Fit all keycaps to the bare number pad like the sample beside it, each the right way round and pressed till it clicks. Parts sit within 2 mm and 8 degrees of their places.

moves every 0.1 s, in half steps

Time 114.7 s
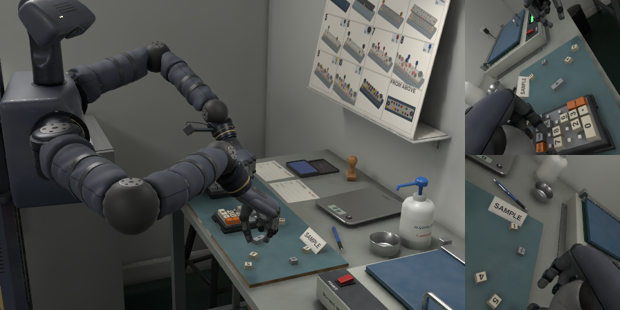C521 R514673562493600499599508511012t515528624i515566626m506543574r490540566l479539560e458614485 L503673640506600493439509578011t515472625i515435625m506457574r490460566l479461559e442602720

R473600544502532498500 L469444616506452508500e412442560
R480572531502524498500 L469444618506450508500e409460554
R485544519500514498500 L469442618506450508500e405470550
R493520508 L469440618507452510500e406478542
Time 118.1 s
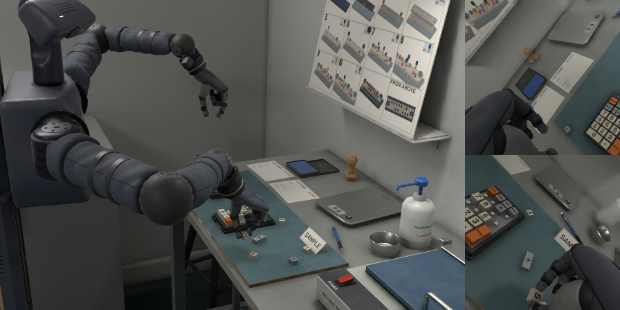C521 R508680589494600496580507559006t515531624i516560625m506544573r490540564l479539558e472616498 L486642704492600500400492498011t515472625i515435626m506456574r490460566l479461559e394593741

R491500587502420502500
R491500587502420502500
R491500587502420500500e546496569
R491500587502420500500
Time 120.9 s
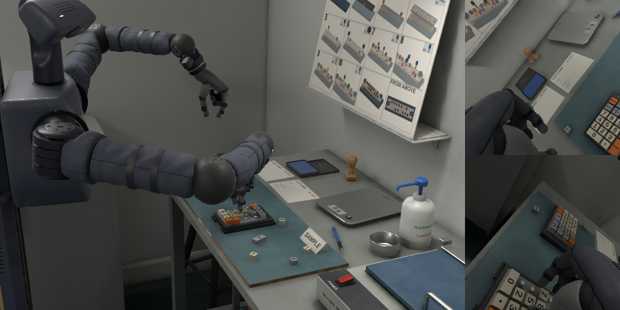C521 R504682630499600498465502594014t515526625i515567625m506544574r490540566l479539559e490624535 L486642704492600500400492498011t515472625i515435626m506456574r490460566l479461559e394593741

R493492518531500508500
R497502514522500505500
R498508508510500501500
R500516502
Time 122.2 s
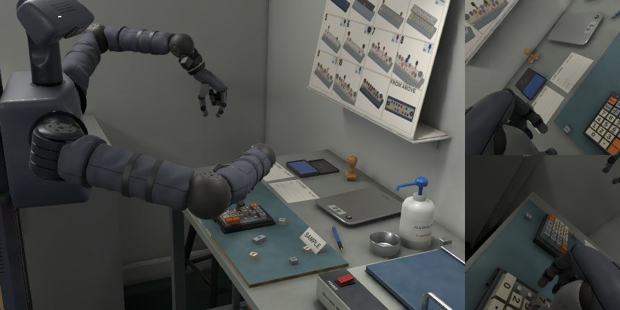C521 R504683632497599513466486593009t516531623i515567625m506544574r490540566l479539559e488631532 L485641704492600500400492498011t515472625i515435626m506456574r490460566l479461559e394593741

R500494500500500504500t498495502i500498500
R520484497498508502500t500495501i500499500
R543480489494520498500t500499500i500498500m500500499r500500499l500500499e504472498
R573488481488534497500t501502500i500499500m500500501r499500500l500500501e506464504
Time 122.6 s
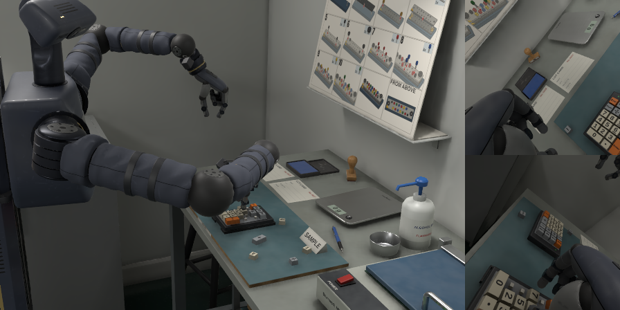C521 R508681632497599511472489595014t515526624i515566625m506544574r490540566l479539559e489628532 L486642704492600500400492498011t515472625i515435626m506456574r490460566l479461559e394593741

R597502478482544495500t500502500m500500501e507466512
R603518480480544497500r500500501e507476524
R595526482482542499500e510484535
R571526486486532499500
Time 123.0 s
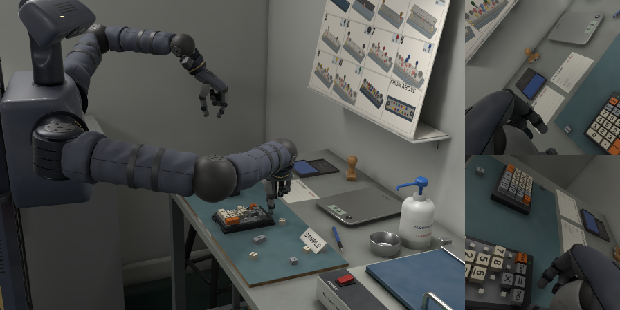C521 R526683627499600499499501600011t515528624i515565625m506544574r490540566l478539560e491623536 L486642704492600500400492498011t515472625i515435626m506456574r490460566l479461559e394593741

R544520491492518498500
R518512495496508498500
hold
R500500500
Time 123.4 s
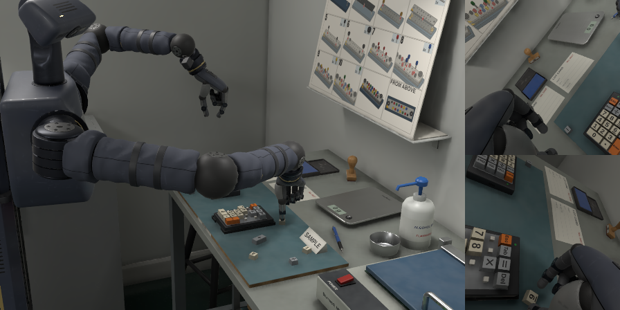C521 R534687625499600494512507599011t515528624i515565625m506544574r490540566l478539560e491623539 L486642704492600500400492498011t515472625i515435626m506456574r490460566l479461559e394593741

hold
R500504500
R500516500
R500526500t500504500i500497500
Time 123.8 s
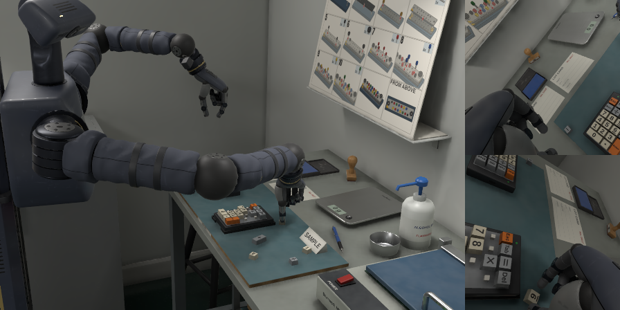C521 R534689625500600494512506599011t515528624i515565625m506544574r490540566l478539560e491624539 L486642704492600500400492498011t515472625i515435626m506456574r490460566l479461559e394593741

R500520500i500496500
R500508500t500504500i500496500
Rt500504500i500495500
Rt500504500i500495500
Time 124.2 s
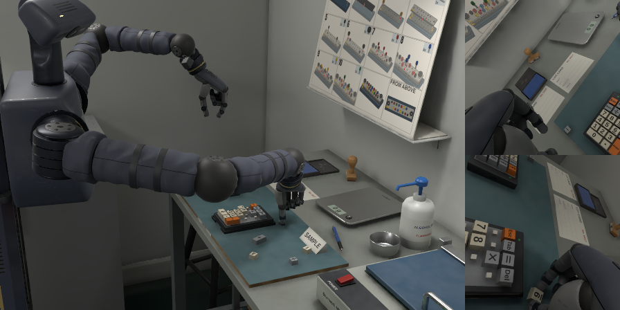C521 R534691625500600494512506599005t515532624i515561626m506544574r490540566l478539560e491625540 L486642704492600500400492498011t515472625i515435626m506456574r490460566l479461559e394593741

Rt500501500i500499500m500500499r500500499l501500499
Rt500500499
Ri500500499m500500498
Rr500500499l500500499
R500498500500502500500
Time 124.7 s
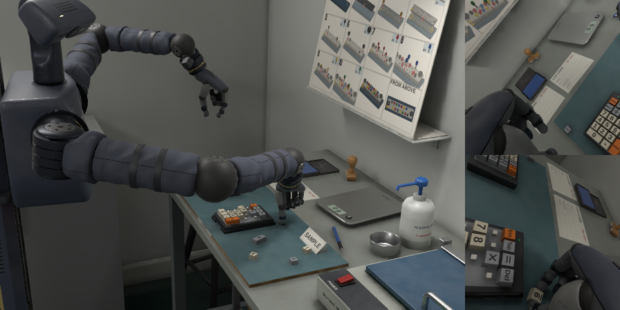C521 R534691625500600494512506599006t515532624i515561625m506544573r490540565l479539559e491625540 L486642704492600500400492498011t515472625i515435626m506456574r490460566l479461559e394593741

R496482500500514500500t500502500i500499500
R490464501500530500500
R484456501500548500500e501440478
R480458499500560500500
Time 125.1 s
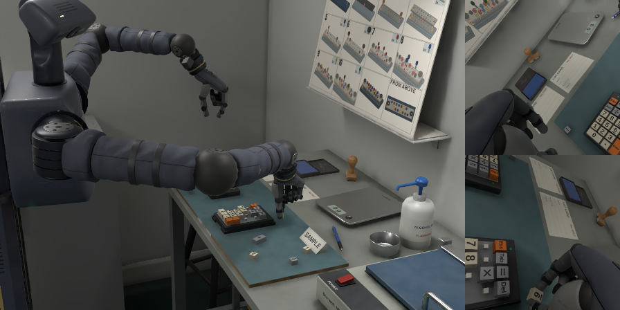C521 R532685625498600494532507595005t515532624i515561626m506544573r490540565l479539558e491618536 L486642704492600500400492498011t515472625i515435626m506456574r490460566l479461559e394593741

R480468499500566502500e497450488
R478482501502570502500e498466496
R478496501500574502500e500480508
R476500499500578502500e503486522
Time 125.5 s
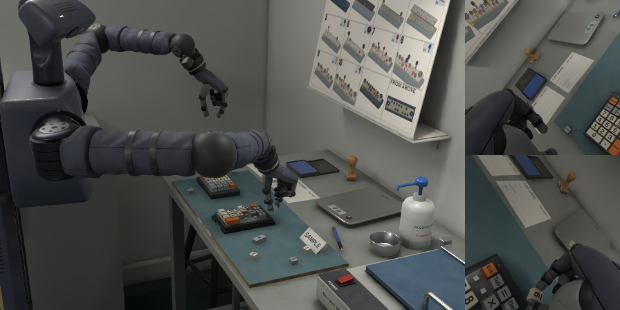C521 R528680625495600496574507567005t515532624i515561626m506544573r490540565l479539558e491610535 L486642704492600500400492498011t515472625i515435626m506456574r490460566l479461559e394593741

R474498502500582500500
R474500500500584500500
R474500502500586500500
R474500500500586500500e506498564
